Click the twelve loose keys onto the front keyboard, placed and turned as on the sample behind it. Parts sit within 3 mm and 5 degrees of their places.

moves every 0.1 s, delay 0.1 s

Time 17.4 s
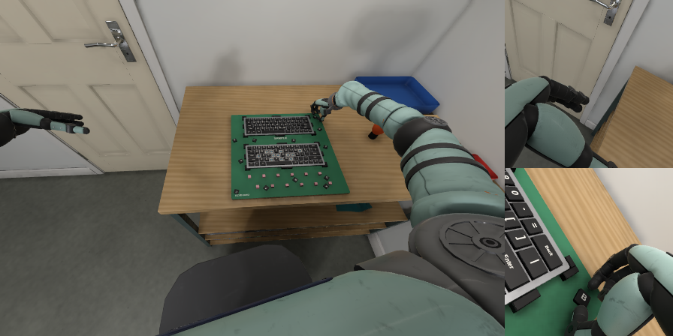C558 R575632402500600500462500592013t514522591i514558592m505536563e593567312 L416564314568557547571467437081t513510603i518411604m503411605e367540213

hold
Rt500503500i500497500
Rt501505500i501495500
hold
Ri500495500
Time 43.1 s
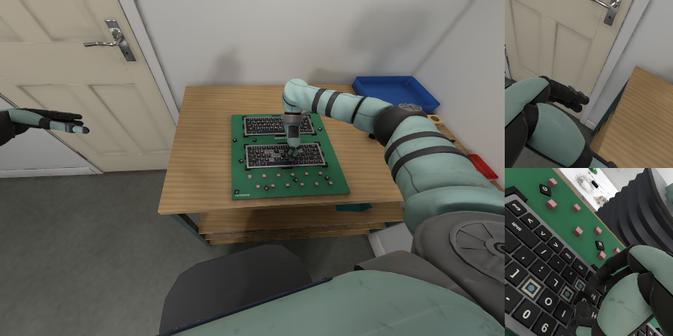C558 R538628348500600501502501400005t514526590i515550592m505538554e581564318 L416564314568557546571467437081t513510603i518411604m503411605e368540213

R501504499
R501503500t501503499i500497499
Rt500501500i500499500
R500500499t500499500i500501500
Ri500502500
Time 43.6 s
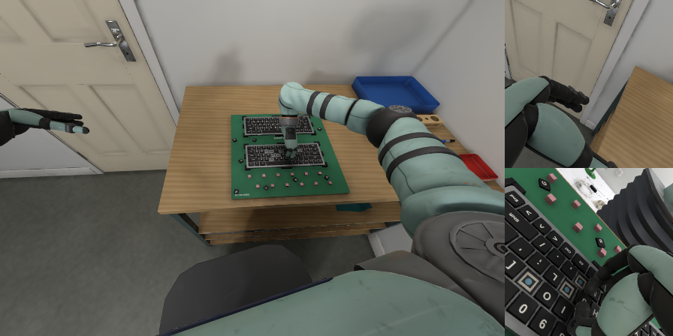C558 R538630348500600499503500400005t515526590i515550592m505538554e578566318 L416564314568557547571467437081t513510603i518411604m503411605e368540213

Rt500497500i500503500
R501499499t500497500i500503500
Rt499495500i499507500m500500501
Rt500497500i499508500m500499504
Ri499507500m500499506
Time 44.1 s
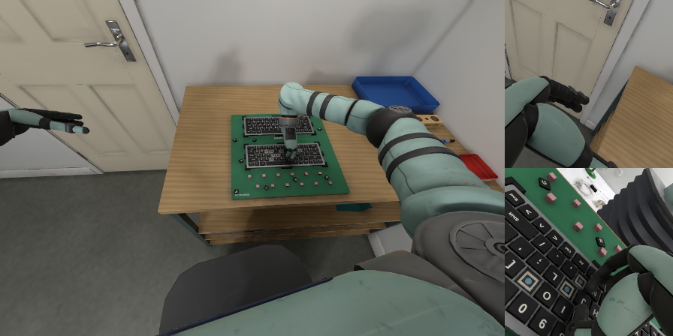C558 R538630348500600500503500400012t514521590i515554591m505537555e578566318 L416564314568557547571467437081t513510603i518411604m503411605e368540213

Ri499505500m500499506
R501498499t499497501i498507500m500500504
R501495499t499492500i498512499m500500503
R500492500t498487503i498514502
R500489503502500500500t499484508i499514509
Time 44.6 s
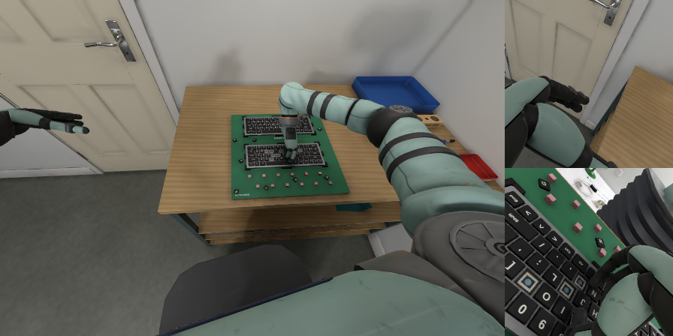C558 R538630348500600500503500400020t514518591i513564591m505536561e579565318 L416564314568557547571467437081t513510603i518411604m503411605e368540213

R500487508504500500500t500486511i500510512
R500487512506500500500i501506509
R500488513507500500500
R500491511506500501500t500498502
R500493509505500501500
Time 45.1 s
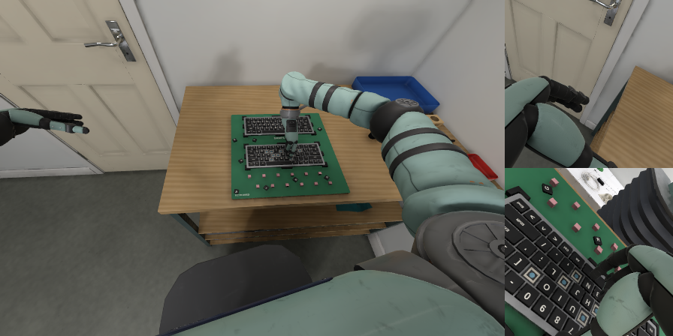C558 R537624354500600509503509400046t513500602i513580603m505536562e579561319 L416564314568557547571467437081t513510603i518411604m503411605e368540213

R500496505
hold
hold
R501502504
R501506508
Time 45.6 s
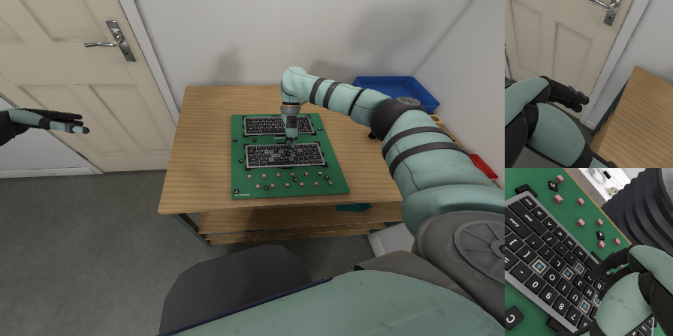C558 R537623356499599512503512401046t513499603i513580603m505536562e579561319 L416564314568557547571467437081t513510603i518411604m503411605e368540213

R501507506
R500506501
R501505499
R501507499
R501510499
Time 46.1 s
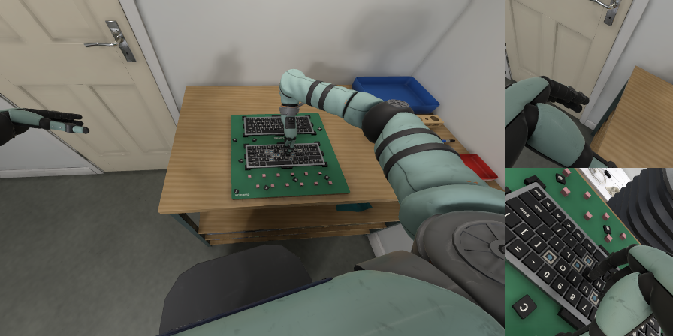C558 R537626359499599512503512401047t513499603i513580603m505536562e575563320 L416564314568557547571467437081t513510603i518411604m503411605e368540213

R501511499
R501512500i499500501
hold
Ri499501502
hold
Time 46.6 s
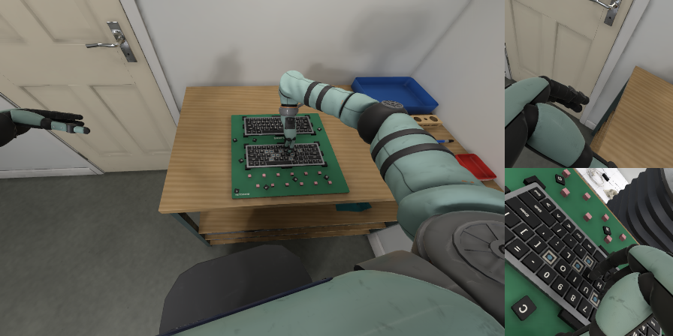C558 R537627359499600510503510401046t513499603i513579602m505536562e573564322 L416564314568557547570467437081t513510603i518411604m503411605e368540215

R501509500t500501498i500498498
R501501500t500506493i500491490
R502491498505501500500t500511488i500488488
R510484490508506502500t500511490i501489491
R520485478512512504500t500510493i501490496
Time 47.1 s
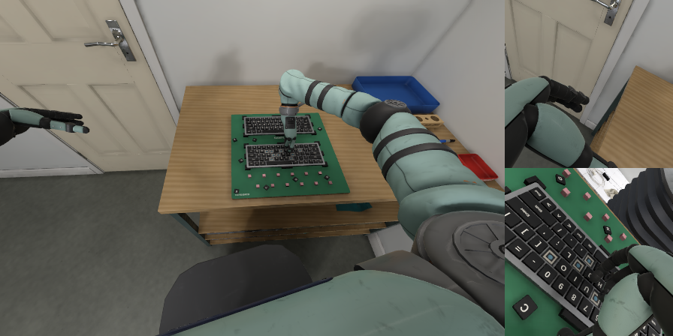C558 R537625358500599511502511401036t513505597i513570595m505536562e576563320 L416564314568557546570467437081t513510603i518411604m503411605e368540213

R528490468513518506500t501509497e565490470
R532494463512521507500t500506499
R535499462506522506500i500495500
R535504463498523505500t500501500
R534508465489523504500
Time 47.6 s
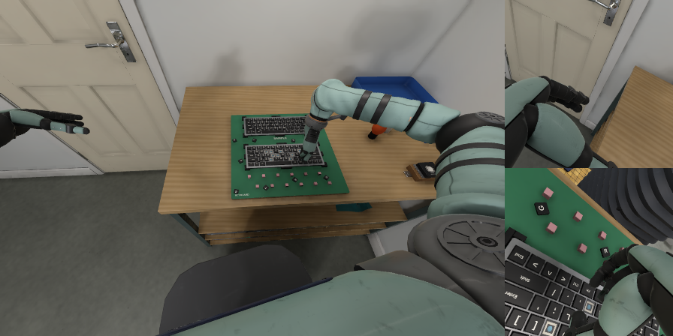C558 R551622343498595532469530410019t513517590i514560591m505536562e608557304 L416564314568557547570467437081t513510603i518411604m503411605e367540214

R532510467482522503500t500502500
R528513472480519503500t501504500
R522513478482515503500t500502499i500498499
R513508488489509501500t500501500i500499500
R504502496496503500500i500499500
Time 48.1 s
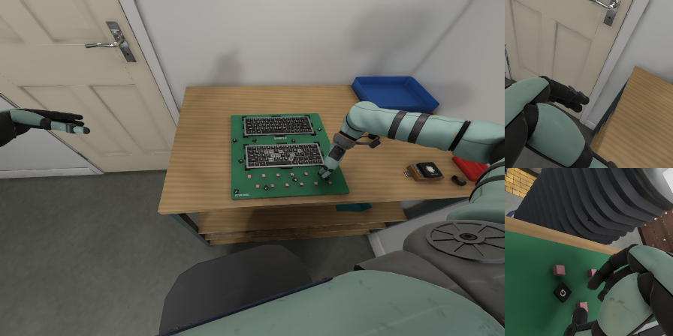C558 R568628326500600504435503424014t514520590i514557591m505536562e619554291 L416564314568557547570467437081t513510603i518411604m503411605e367540214

Rt500503499i500497499m500500498
Rt500501500i500499500m500501500
R500499499i500501500
R502502498500499500500t500500501m500500501
R503505497500498500500
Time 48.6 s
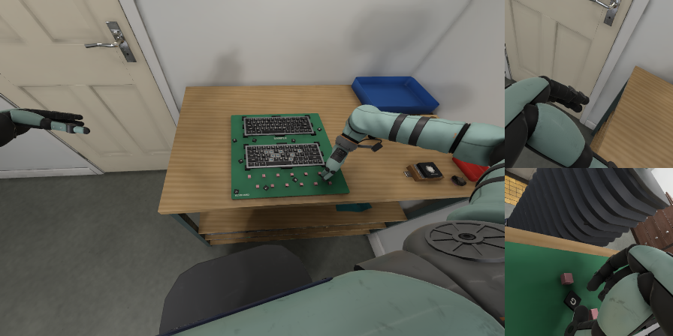C558 R569629325500600500433500425012t514521590i514556591m505537562e619554291 L416564314568557547571467437081t513510603i518411604m503411605e367540214

R502507497
R500506498
R500503499
hold
hold
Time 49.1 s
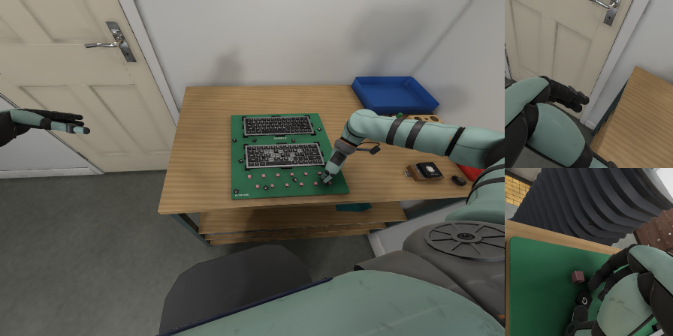C558 R569632325500600500435500424012t514522591i514557591m505537562e619556291 L416564314568557547571467437081t513510603i518411604m503411605e367540214

Rt501503500i500498500
Rt501505500i501495501
hold
Ri500495500
Ri500494500
Rt500501500i501494500
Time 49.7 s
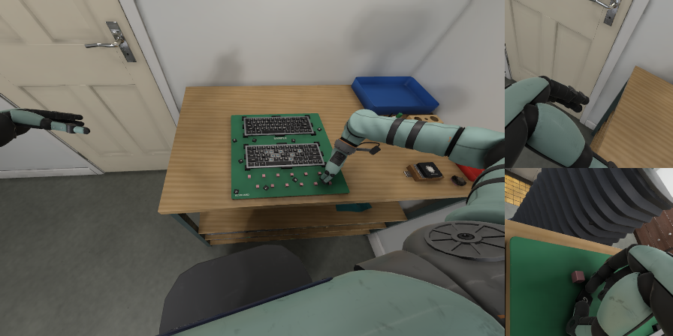C558 R569632325500600500435500424005t515526591i515552592m505537562e619556291 L416564314568557547571467437081t513510603i518411604m503411605e367540214

Rt499498499i500499499
Rt500501498i501498498m500500499
R500499500t500502498i500498498m500500497
R500497500t501504499i501497499
R500494499i500497499m500500497
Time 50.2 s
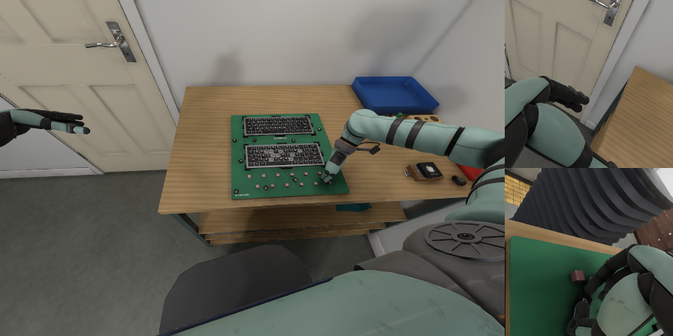C558 R569632325500600500435500424005t515526590i515550591m505537560e619556291 L416564314568557547571467437081t513510603i518411604m503411605e367540214

R500492499i501496499m500500497
R500491499t500504498
R500491499m500500497
R500491499
R500494499
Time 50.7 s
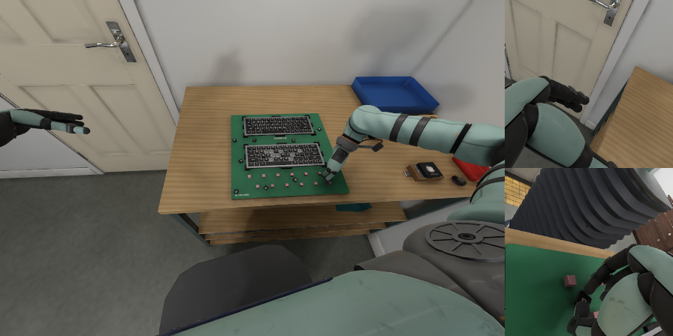C558 R569628325500600500435500424005t515526590i516550592m505537556e619554291 L416564314568557547571467437081t513510603i518411604m503411605e367540214

Rt501504499i500495498m500501498
hold
hold
R487496505506494500500
R474493512512487499500
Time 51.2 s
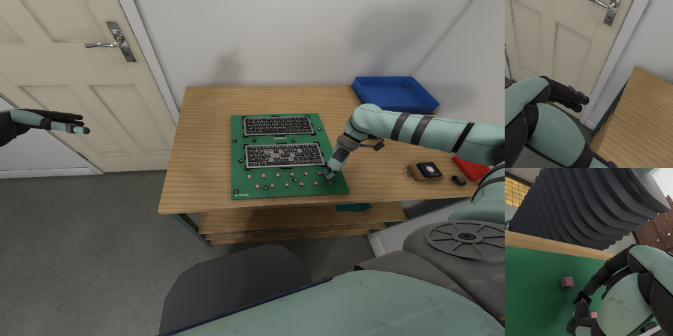C558 R569628325500600501436501423005t515525591i515549592m505538554e620554290 L416564314568557547571467437081t513510603i518411604m503411605e367540214

R464493517518482498500
R457494520521479499500
R453496523512477499500
R453499525500476497500
R455503526488478496500
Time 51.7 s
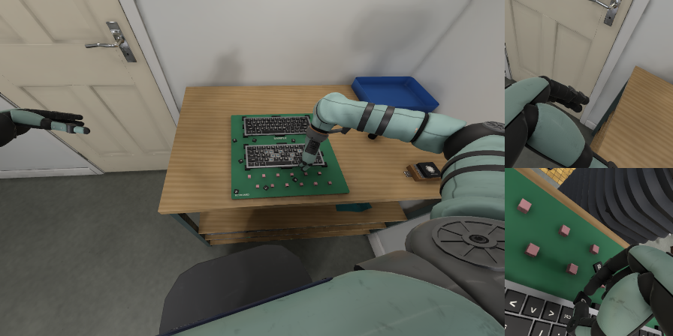C558 R546626337496597526469523408005t515525591i515549592m505538554e609560302 L416564314568557547571467437081t513510603i518411604m503411605e367540214

R459505525481480494500
R468504519484484495500
R478502511491489497500
R490502504496495499500
R499503500
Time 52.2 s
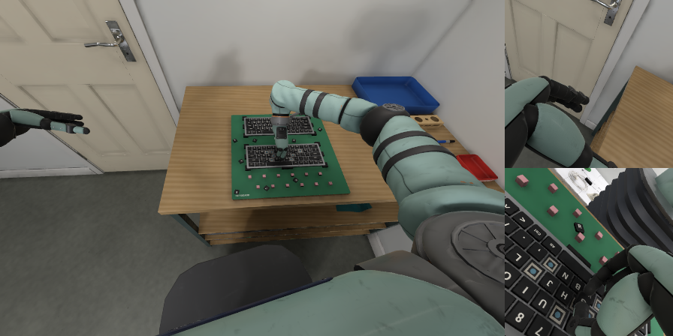C558 R529628347500600500500500400005t515525591i515549592m505538554e575565319 L416564314568557547571467437081t513510603i518411604m503411605e368540213

R502504499
R502504499t501504498i501497498
Rt500501499i500499499
Rt500499500i500501500
Rt500498500
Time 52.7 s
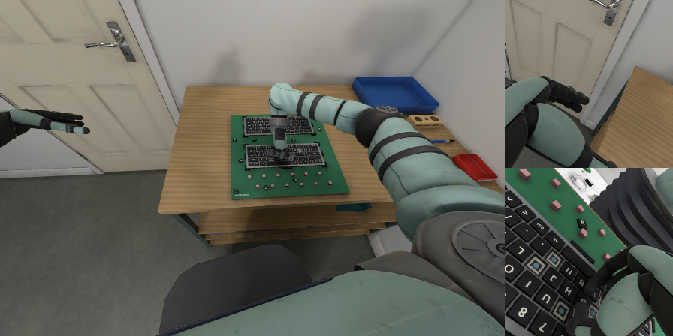C558 R528630347500600500500500400006t515525591i515549592m505538554e573567320 L416564314568557547571467437081t513510603i518411604m503411605e368540213

R501499499t500497500i500502500
Rt500497500i500503500
Rt499495500i499509500m500500501
Rt499497500i498510500m500499504
Rt499499500i498509500m500499506
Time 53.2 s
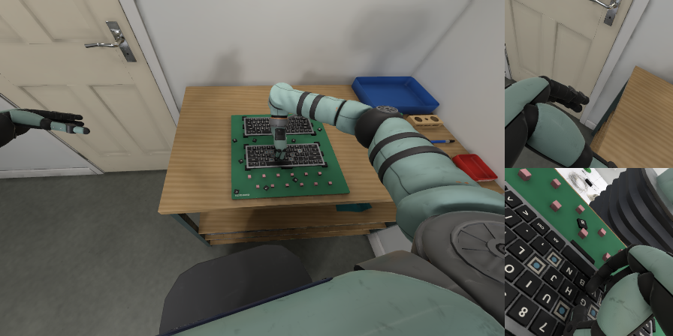C558 R528630347500600500500500400013t515520591i515554591m505538554e573567320 L416564314568557547571467437081t513510603i518411604m503411605e368540213

Rt500501500i499506500m500499506
R501498499t500498500i499507500m500500504
R501495499t499492500i498512499m500500503
R500492500t498487502i498514502
R500490503502499500500t498484508i499514509
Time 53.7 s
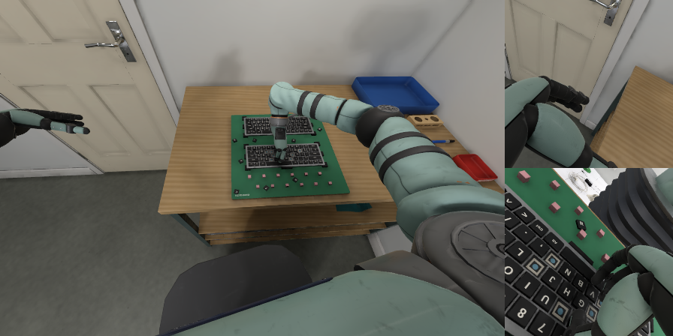C558 R528629347500600500500500400023t514516591i513568591m505536562e573566320 L416564314568557547570467437081t513510603i518411604m503411605e368540213

R500488508504499500500t499486511i500510512
R500487511506500500500t500491509
R500488513506500500500
R500491512506500500500t500498502
R500494510505500500500
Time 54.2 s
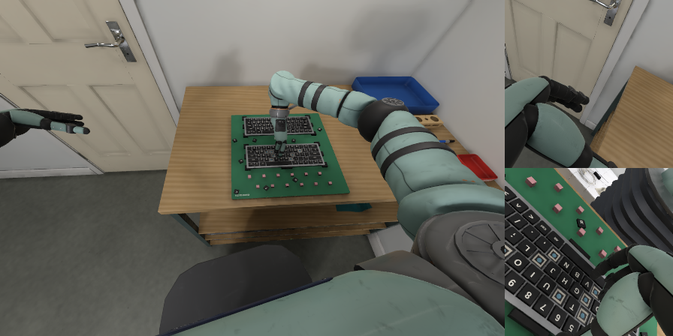C558 R528624353500600509500509400046t513500602i512580603m505536562e573563321 L416564314568557547571467437081t513510603i518411604m503411605e368540213

R501496505
hold
hold
R501499498t500501498i500497497
R501501497t500506493i500491490
R501502496499500500500t500511488i500488488
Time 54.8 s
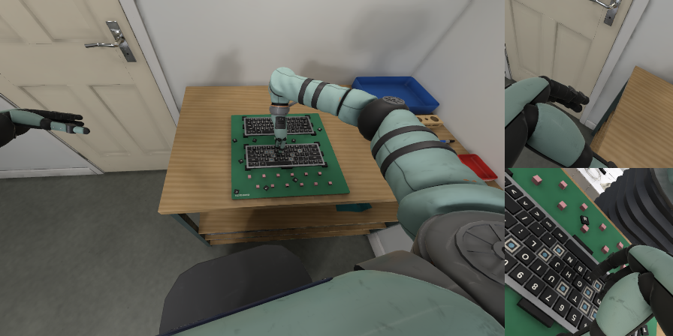C558 R528623355500599512500512401043t512501601i513576600m505536562e573562321 L416564314568557547571467437081t513510603i518411604m503411605e368540213

R501502495498500500500t501511490i501490491
R500502494498500500500t501510493i501490496
R500502494498500500500t501509497i501490499
R501503493497500500500t501512499
R501503493497500500500i501495500
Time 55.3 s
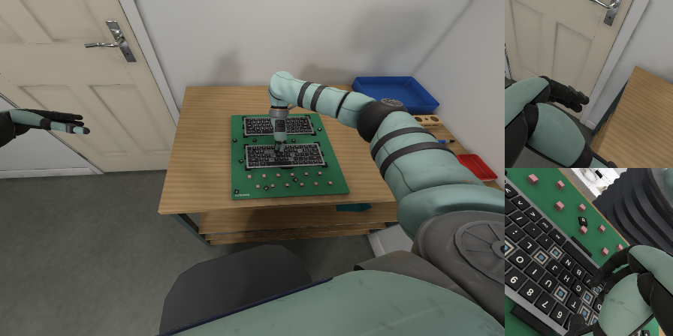C558 R528625353500600508500508400021t514515591i514560592m505536562e572563321 L416564314568557547571467437081t513510603i518411604m503411605e368540213

R501503494498500500500t500503500i500499500
R501502494498500500500t499497499i500498499m500500499
R501502493498500500500t500497500i500498500m499500500
R501502494498500500500t500502500
R501502494498500501500t501503500m500500501
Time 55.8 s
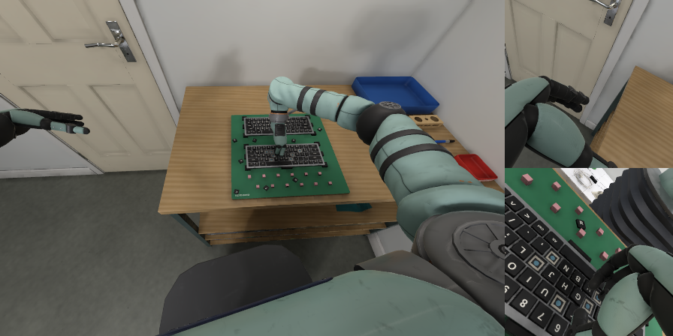C558 R528627349500600503500503400014t514520591i514556591m505536562e573565320 L416564314568557547571467437081t513510603i518411604m503411605e368540213

R501502495498500501500t501502500
R501502496498500500500t500501499i500497499m500500499
R500502496t500501500i500499500m500501500
R500503497i500498500
R501504498t500504499i500497499m500500498
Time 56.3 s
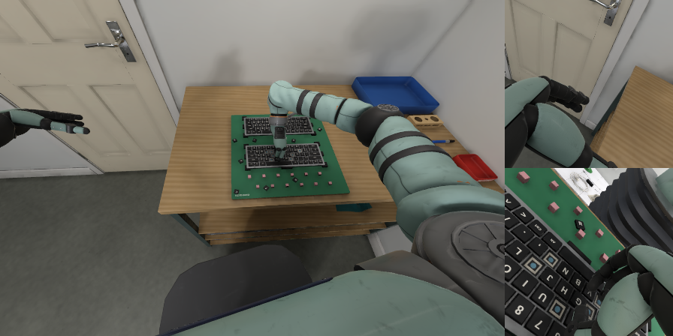C558 R528629347500600501500501400011t514522590i515555591m505537562e573566320 L416564314568557547571467437081t513510603i518411604m503411605e368540213

R501503499t500501500i500501500m500500501
Rm500500501
hold
Rt500502501i500498501
Rt500504500i500496500
hold
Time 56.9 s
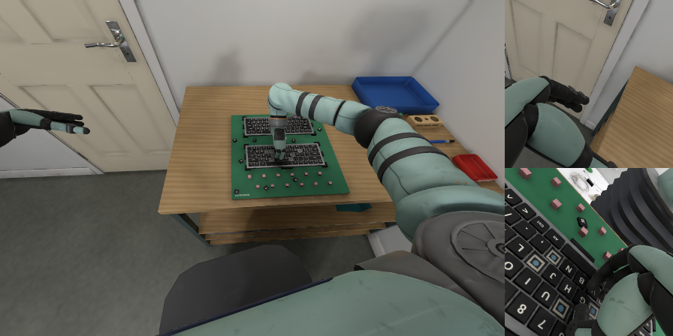C558 R528631347500600501500501400009t514524590i515555591m505537563e572567320 L416564314568557547571467437081t513510603i518411604m503411605e368540213

Rt501504500i501495500
Rt500499500
Rt500497500i500495500
Rt500499499i500499499
Rt500502498i500498498m500500498
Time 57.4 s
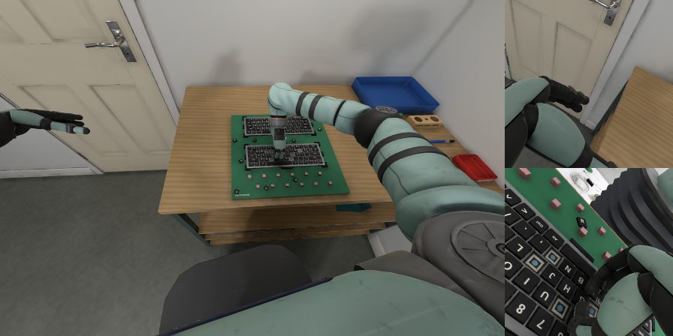C558 R528631347500600501500501400005t514526591i515550592m505537563e572567320 L416564314568557547570467437081t513510603i518411604m503411605e368540213

Ri500499499m500500497
R501497499t500503499
R501496499m500500497
Ri500497499m500500497
R501498499
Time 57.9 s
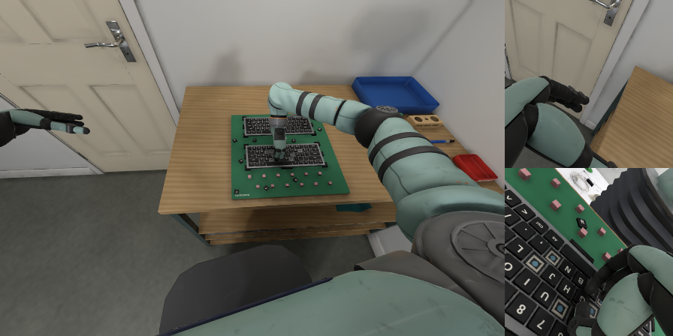C558 R528630347500600501500501400005t514526590i515550592m505537560e573567320 L416564314568557547570467437081t513510603i518411604m503411605e368540213

R501498499
hold
hold
R501499499499495500500
R501499499499490500500
R500499499500493500500
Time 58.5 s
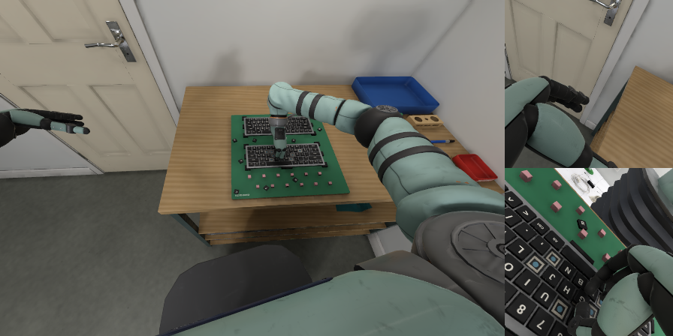C558 R528630347500600500504500400005t514526590i515550592m505537557e572567320 L416564314568557547571467437081t513510603i518411604m503411605e368540213

R500500499t500502500i500498499
Rt500501500i500499500
Rt500499500i500501500
Rt500498500i500502500
R501499499t500497500i500503500
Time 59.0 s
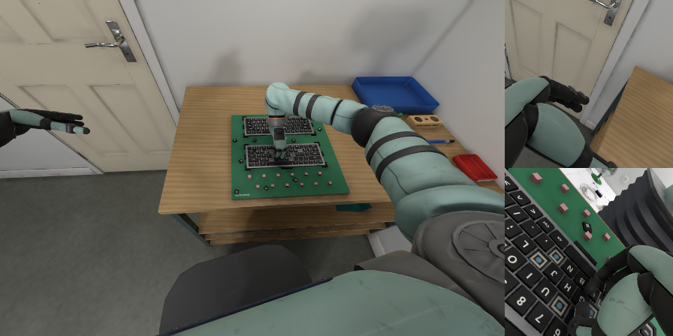C558 R528630347500600500510500400005t514526590i515550592m505537557e571567320 L416564314568557547571467437081t513510603i518411604m503411605e368540213

Rt500494500i499507500m500500502
Rt500497500m500500503
Rt500498500m500500504
Rt500499500i500503500m500500503
R501495499t499493500i499507500m500500502
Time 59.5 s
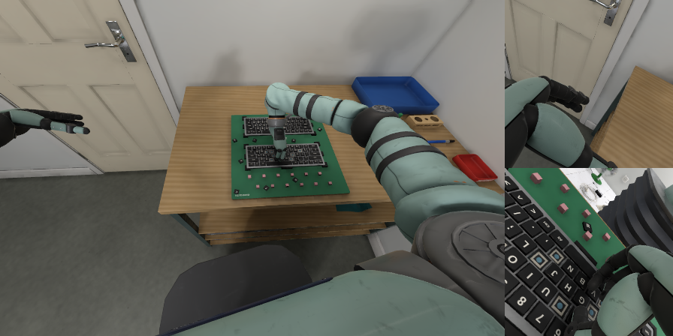C558 R528630347500600500510500400013t514521590i514557592m505537560e571567320 L416564314568557547570467437081t513510603i518411604m503411605e368540213

R501492499501499500500t498488501i498512500
R500489503502499500500t499484506i499516506m500500501
R499488508504500501500t499484511i499517512
R499488512506500501500t500489510i500511510
R500488513506500500500i500505505
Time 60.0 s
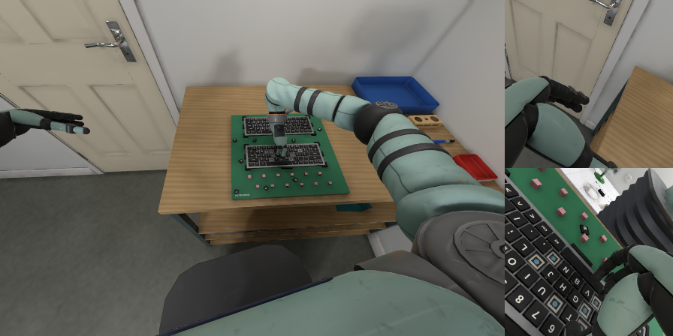C558 R528626349499600503510503401037t513506596i512575598m505537562e571564321 L416564314568557547571467437081t513510603i518411604m503411605e368540213

R500491512505500500500t500497502
R499494509505500501500
R500496505
hold
hold
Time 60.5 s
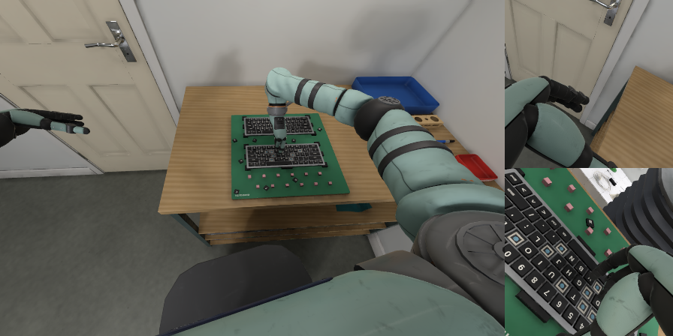C558 R527623355499599512510512401046t513499602i512580603m505537562e571562321 L416564314568557547570467437081t513510603i518411604m503411605e368540213

hold
R501502503
R501506508
R501507506
R501506501
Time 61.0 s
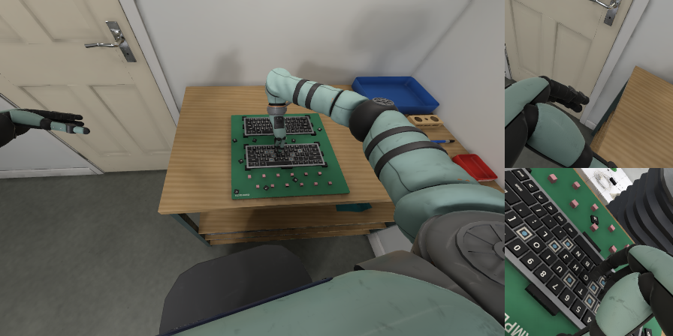C558 R527625358498599512510512401047t513499602i512580603m505537562e568563321 L416564314568557547571467437081t513510603i518411604m503411605e368540213

R500506499
R500507498
R501510499
R501512500
R501511500i500502501
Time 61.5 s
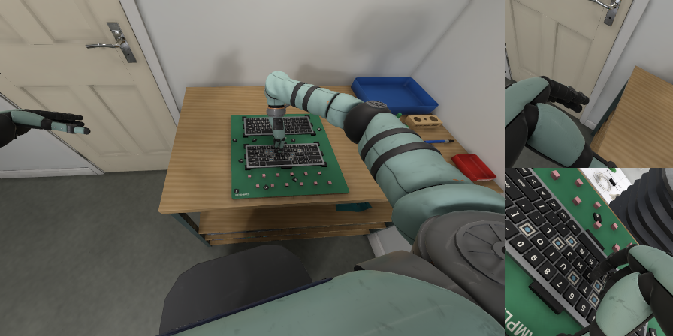C558 R527627359499599510511511401046t513499602i513579603m505537562e566565323 L416564314568557547571467437081t513510603i518411604m503411605e368540214

R501511500
hold
Ri500503502
R501509500t500502499i500499498
R501500500t500507493i500492490
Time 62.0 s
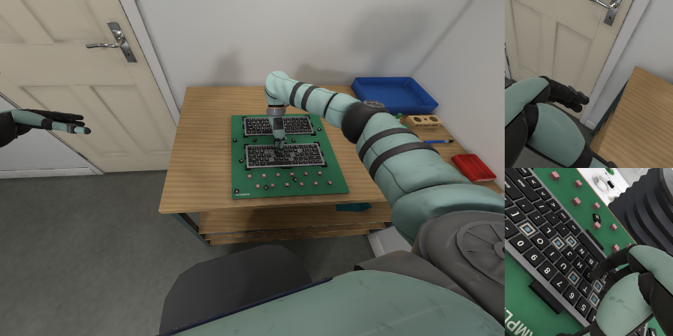C558 R527627359499600509511509401046t513499602i513579603m505537562e565565323 L416564315568557547570467437081t513510603i518411604m503411605e368541215

R501491497505500501500t500512488i500489488e514492501
R498485486508494502500t500511490i500489491
R495485472512488503500t501510494i501490497
R492489460514483503500t501509498i501490500
R490494453512480502500t501505499i501495500
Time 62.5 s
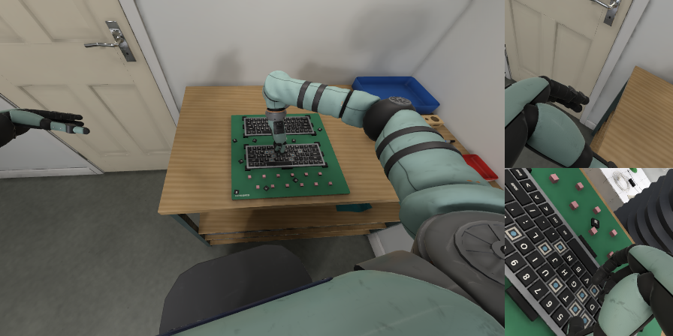C558 R525622350494597523523523405025t513513591i513564592m505537562e575562320 L416564314568557547570467437081t513510603i518411604m503411605e368540213

R488499450506478499500i500495500
R487504450500476496500t500501500
R487508453492476493500i500498500
R487510456485478490500t500502500
R489512462483482489500i500499499
